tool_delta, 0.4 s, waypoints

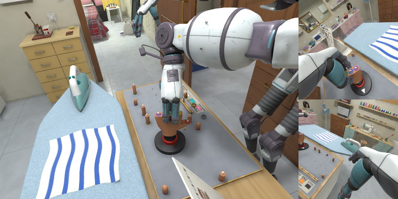R -27 304 1045, 12 97 -23, -89 0 -45, 119, tips 21 -14 152, 30 130 154, 6 130 155. L 30 419 469, -2 100 3, -1 -3 100, 21, tips 22 -35 153, 34 -77 155, 9 -77 154. Camera 573, -6 60 80, 100 10 0

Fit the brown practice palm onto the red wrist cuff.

R500500502500500500500t500500500i500500500m500500500 L500500510499499500485t504472491i497516495m499513494
